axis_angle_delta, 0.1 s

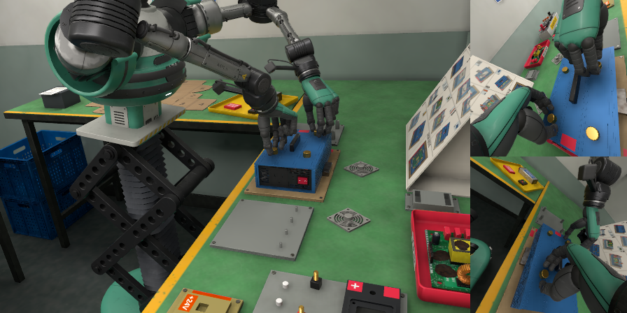R 405 -42 93, 1 0 -100, 21 98 0, 27, tips 15 26 124, 23 67 125, 7 68 125, -10 40 66, -21 39 60. L 484 97 90, 1 1 -100, -69 72 0, 27, tips 15 -26 124, 24 -68 125, 6 -68 125, -10 -40 66, -21 -39 60. Base. Camera 681 -938 492, -36 84 -41, 93 36 -8

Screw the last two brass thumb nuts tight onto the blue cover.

right position: 0.0 0.0 -0.1; rotation: -0.04 0.01 1.00 11.0; gripper: 2.7; thumb: 0.0 0.0 0.0; index: 0.0 0.0 0.0; middle: 0.0 0.0 0.0; ring: 0.0 0.0 0.0; little: 0.0 0.0 0.0
left position: 0.0 0.1 -0.1; rotation: 0.00 0.01 1.00 10.5; thumb: 0.0 0.1 0.0; index: 0.0 0.0 0.0; middle: 0.0 0.0 0.0; ring: 0.0 0.0 0.0; little: 0.0 -0.1 0.0
base: 0.0 0.0 0.0
